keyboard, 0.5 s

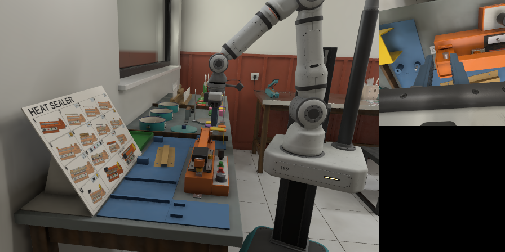R 106 265 1018, -1 100 0, -18 0 -98, 26. Base. Camera 1201, 1 27 96, 100 -3 0

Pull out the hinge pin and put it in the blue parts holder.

> a1 f5 s4 q3
